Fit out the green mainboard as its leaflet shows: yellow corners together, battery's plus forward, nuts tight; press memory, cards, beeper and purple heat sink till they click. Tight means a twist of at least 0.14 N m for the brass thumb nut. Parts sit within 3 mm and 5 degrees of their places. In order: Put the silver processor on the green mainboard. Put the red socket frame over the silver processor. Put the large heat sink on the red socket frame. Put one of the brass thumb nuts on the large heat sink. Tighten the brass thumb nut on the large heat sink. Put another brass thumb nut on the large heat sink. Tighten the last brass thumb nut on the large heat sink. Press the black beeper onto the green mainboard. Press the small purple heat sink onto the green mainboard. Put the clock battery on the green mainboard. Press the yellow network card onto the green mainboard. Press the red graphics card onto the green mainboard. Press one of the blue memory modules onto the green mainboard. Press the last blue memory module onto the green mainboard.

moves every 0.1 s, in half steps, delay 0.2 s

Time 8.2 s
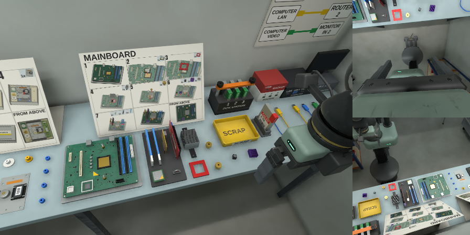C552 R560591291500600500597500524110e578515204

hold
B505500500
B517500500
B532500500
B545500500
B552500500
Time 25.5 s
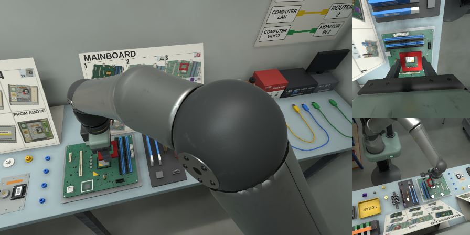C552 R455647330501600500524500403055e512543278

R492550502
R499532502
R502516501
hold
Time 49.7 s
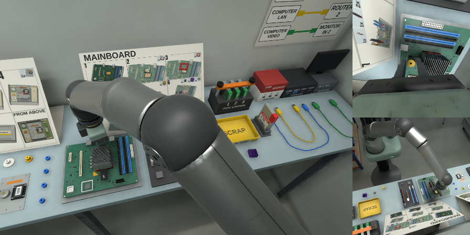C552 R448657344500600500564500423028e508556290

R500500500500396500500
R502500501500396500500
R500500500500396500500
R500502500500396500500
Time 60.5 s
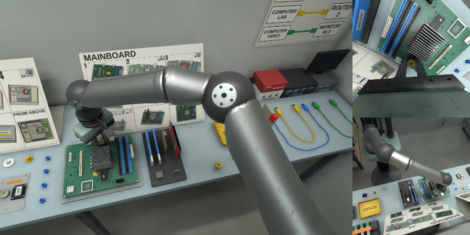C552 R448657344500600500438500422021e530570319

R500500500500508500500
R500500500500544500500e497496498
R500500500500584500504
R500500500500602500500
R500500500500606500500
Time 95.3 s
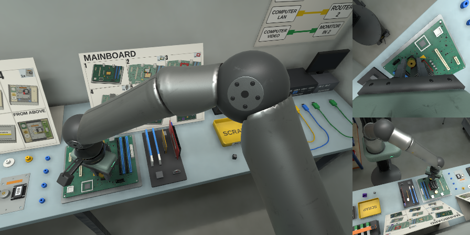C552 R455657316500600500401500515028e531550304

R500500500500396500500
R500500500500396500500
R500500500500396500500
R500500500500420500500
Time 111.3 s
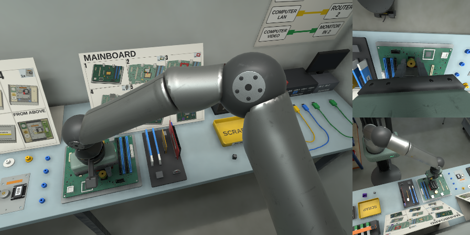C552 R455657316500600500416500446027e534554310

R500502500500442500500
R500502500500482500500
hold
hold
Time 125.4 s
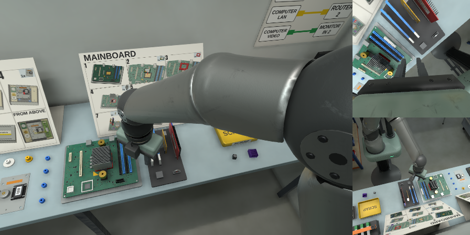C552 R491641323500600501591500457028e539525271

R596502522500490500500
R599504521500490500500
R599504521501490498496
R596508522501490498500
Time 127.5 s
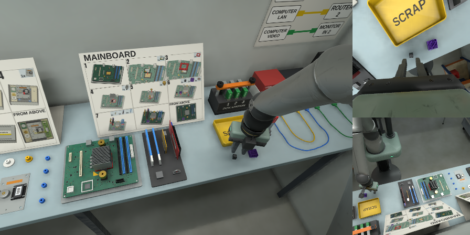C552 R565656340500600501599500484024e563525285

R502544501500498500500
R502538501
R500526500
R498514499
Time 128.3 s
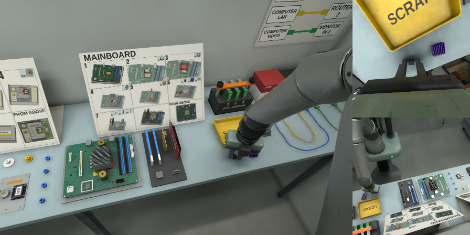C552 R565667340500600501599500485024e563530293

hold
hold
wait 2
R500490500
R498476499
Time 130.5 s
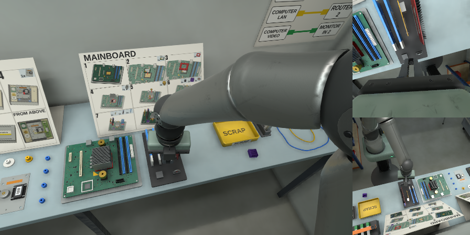C552 R499647323501600500600499505012e539525274

R399502475499490502500
R399502475500490500500
R400504473500492500500
R399506475502492501500
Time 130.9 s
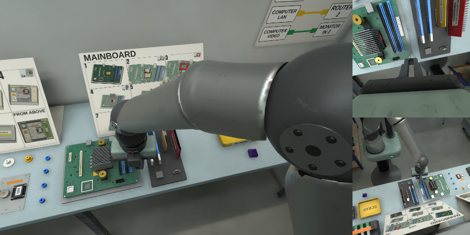C552 R476647318500600500599500512012e528531275

R400506476501492503500
R400510473499492502500
R401514474500492500500
R405518477500492500500
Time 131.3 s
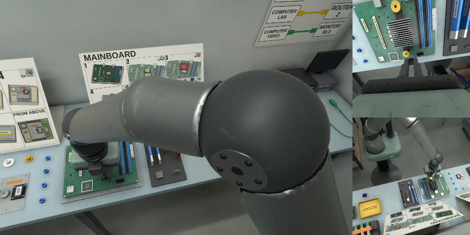C552 R454648312500600500598500518012e516538275

R421526481502492501500
R440532486502494501500
R465532491
R489528498
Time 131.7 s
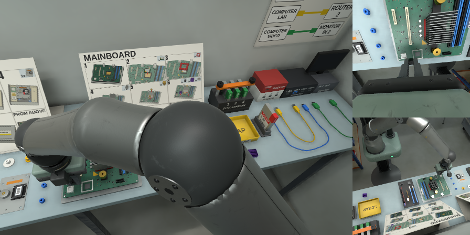C552 R434653307501600500597499524012e504549275

R500516500499500502500
hold
hold
hold
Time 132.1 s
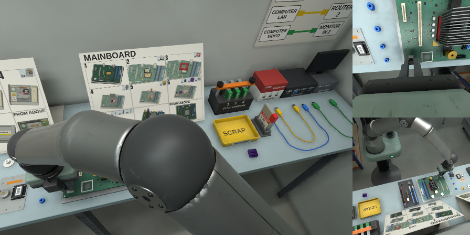C552 R432658306500600500597500524012e502552276

hold
R502504501498500499500
R503506499496500499500
R501508498
R500510500
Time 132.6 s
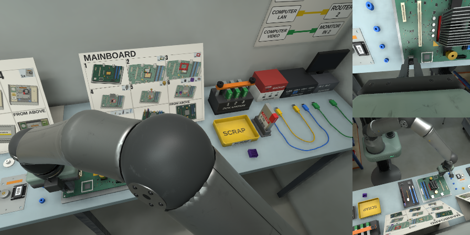C552 R432659306500600498597500524012e502552277

R500512500
R500512500
R500512500
R500512500
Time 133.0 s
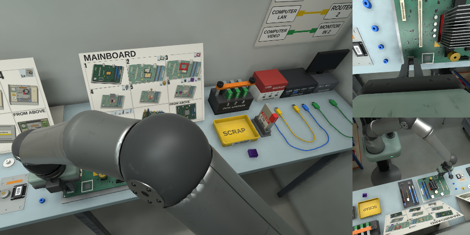C552 R432661306500600498597501524012e501553277

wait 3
R501508498
R501504498
R501502498
R501500498
R501498498
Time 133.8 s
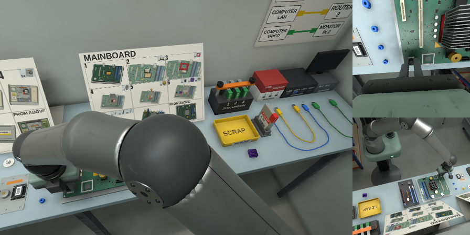C552 R432661306500600498597500524012e501553277

hold
hold
R501498498500500500515
R501498498500500500509
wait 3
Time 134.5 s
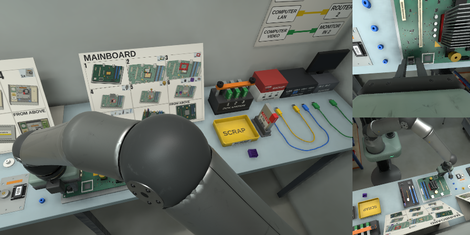C552 R432661306500600498597500524021e502553277

hold
R500488500
R503472502
R517454504
R533444508
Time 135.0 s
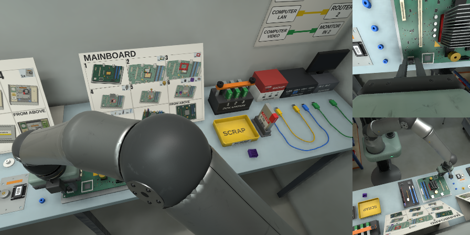C552 R432659306500600498597500524021e503551276

R562456515500502500500
R586474522499504497500
R599484526
R600488524500502500500
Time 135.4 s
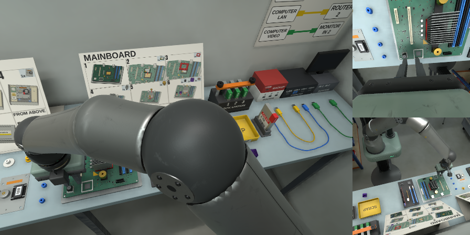C552 R442649309500600499597500523021e513541276

R600492524500504500500
R601494525500504500500
R601494525500504500500
R601494525
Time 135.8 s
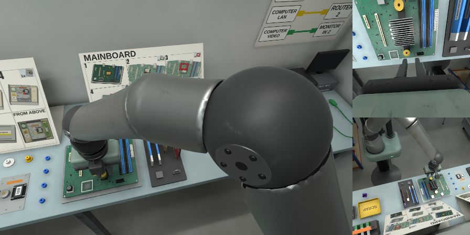C552 R465647314500600499598500521021e526532275

R600498527501502498500
R600498527501504498500
R601498525
R601500525500502500500
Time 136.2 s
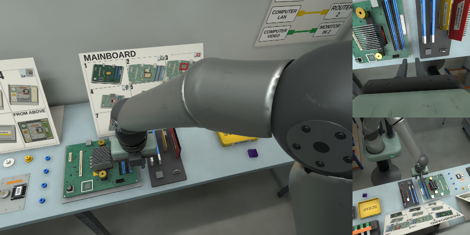C552 R488646320500600499598500519021e538526274

R601500525500504500500
R599500526
R601502525501504498500
R601504525
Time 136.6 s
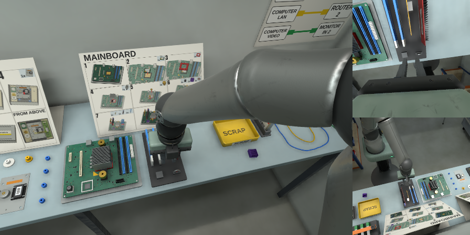C552 R510646326499600499599501516021e548523274

R601504525500504500500
R601504525498504499518
R601506525
R599506526501502498500
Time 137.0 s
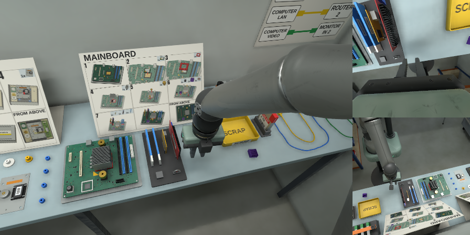C552 R533647331499600499599501513026e556522275

R599508526503504499500
R599510526500504500500
R601512525500504500500
R600516524
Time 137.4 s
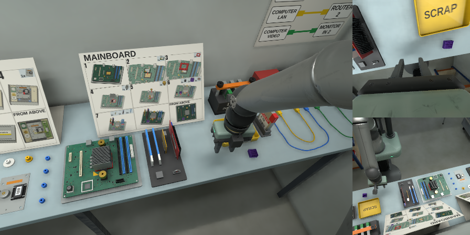C552 R555648337500600500599500511039e563522278

R591518523501502498500
R579522522501502498500
R558524515
R533524508500502500500
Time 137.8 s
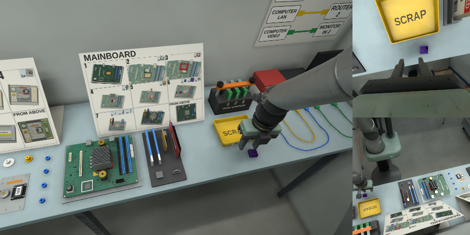C552 R576652343500600500600500509039e570525285

R512514503
hold
R501500498
hold
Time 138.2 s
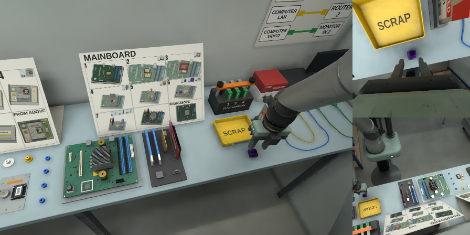C552 R583656344499600500600500508039e572527288

hold
hold
R499512502
R501524503
R502536501
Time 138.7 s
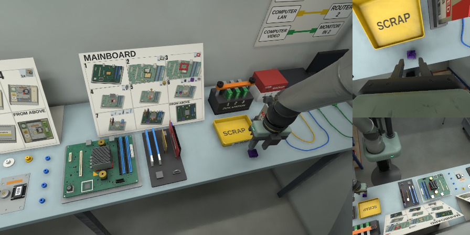C552 R583656344500600500600500508039e572527289

R502542501500502500500
R500538500
R500526500
R500514500
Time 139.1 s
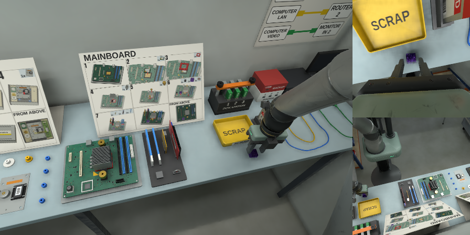C552 R583664345500600500600500508039e572531295

hold
hold
R500500500500500500461
hold
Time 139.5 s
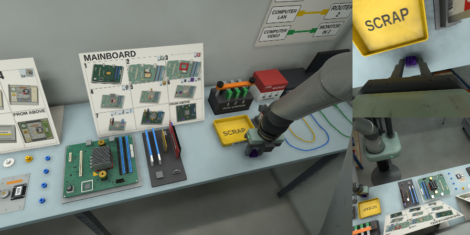C552 R583667345500600500600500508039e573532297

hold
hold
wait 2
R500490500
R498476499
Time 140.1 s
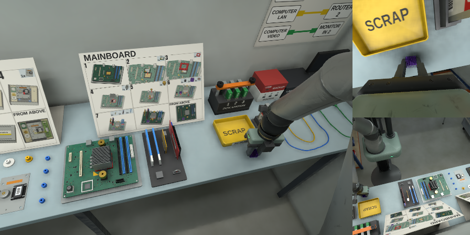C552 R583667345500600500600500508027e573532297

R491458496500496500500
R476446493500490500500
R448446487500482500500
R425450483500474500500
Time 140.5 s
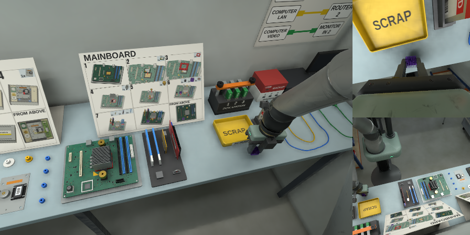C552 R580659344500600500599500511027e571528290

R411460478498468499500
R406468475500466500500
R403476476500466500500
R403480476500466500500
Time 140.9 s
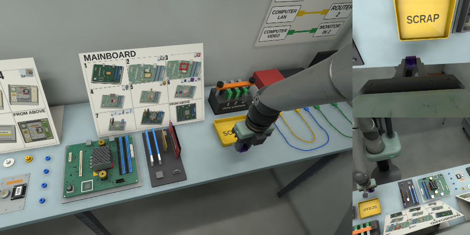C552 R562649339500600500594500534027e565523279

R403484476499464502500
R403486476499464502500
R402488477500466500500
R400490476500466500500
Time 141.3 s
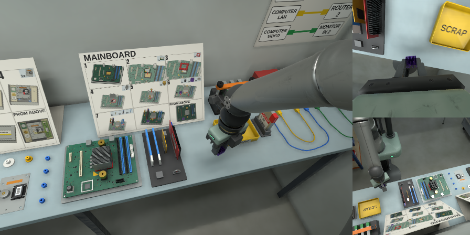C552 R540645333500600500581500558027e560521274

R401492474500466500500
R403494476500464500500
R402496477499464502500
R402496477499466502500
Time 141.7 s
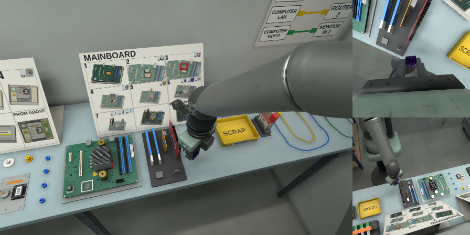C552 R518644328501600500563499578027e554522274

R401498474500466500500
R401498474500464500500
R403500476500464500500
R403502476499466502500
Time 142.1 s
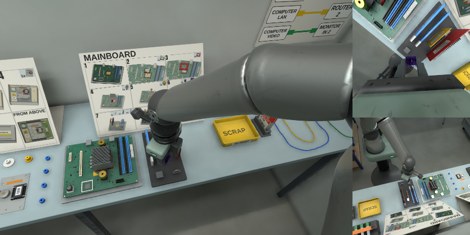C552 R496643322501600500539500592027e546525277

R400504476501466503500
R402504477502466501500
R401506474500464500500
R403510476500464500500
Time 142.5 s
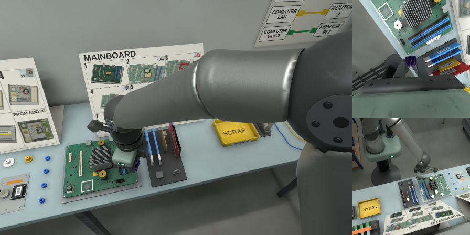C552 R474644317500600500514500599027e536530281

R403514476500466500500
R405518477502466501500
R417526480501470503500
R436536484499478502500
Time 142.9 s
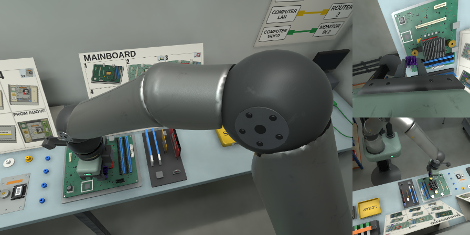C552 R452647311501600500486500599027e523539284

R467540492500488500500
R489540498
R500534500
R502528501
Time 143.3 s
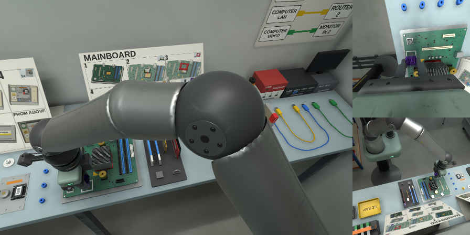C552 R443655309500600500475500597027e515546287

R502514501
R500504500
R500502500
hold
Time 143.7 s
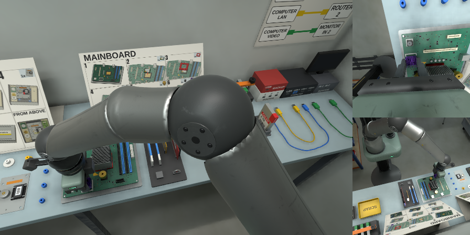C552 R443659309500600500476500597027e514548288

hold
hold
R500504500
R500508500
R500510500
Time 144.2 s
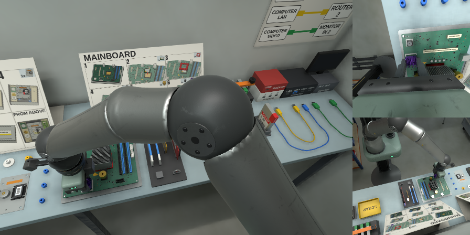C552 R443659309500600500476500597027e514548288

R500508500
R500508500
R500510500
R500510500
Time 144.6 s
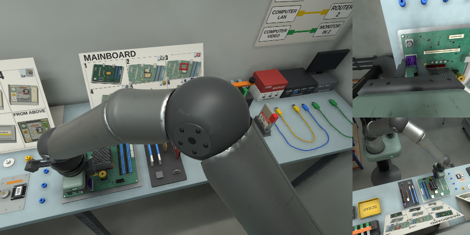C552 R443661309500600500476500597027e513549288

R500510500
R500510500
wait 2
R500506500
R500504500
R500500500
R500498500
R500496500
hold
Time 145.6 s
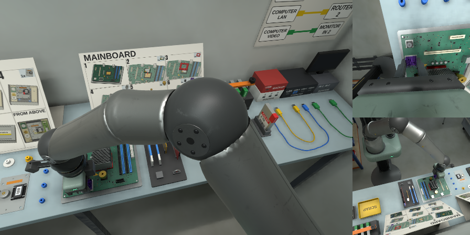C552 R443662309500600500476500597027e513549288

hold
R500496500500500500514
R500496500500500500509
hold
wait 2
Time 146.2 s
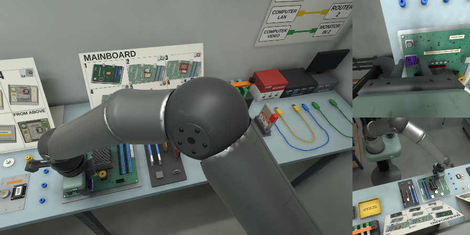C552 R443661309500600500476500597036e513549288

hold
R500488500
R503472499
R515450503
R530438509
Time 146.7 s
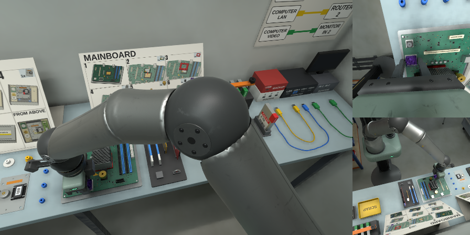C552 R443659309500600500476500597036e514547288

R557442512
R582456514
R596470519500500500500
R599482521500500500478
